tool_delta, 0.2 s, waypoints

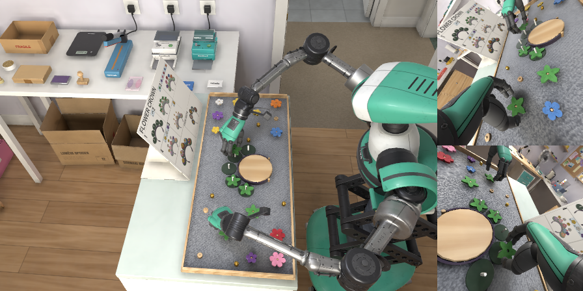R 8 1136 947, 0 100 0, -66 0 -75, 35, tips 15 22 124, 24 72 125, 6 73 125, -10 43 56, -22 41 51. L -24 1144 612, 1 100 0, 45 0 -89, 49, tips 14 -14 124, 24 -78 125, 6 -79 125, -10 -40 66, -22 -39 60. Base. Camera 1190, -3 76 65, 100 5 0

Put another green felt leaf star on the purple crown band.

R501500500500500500485t501514497i499493499m500493498r500500500l501499501 L499499505500500501501t500500500i500500500m500500500r500500500l500500500 B500500500
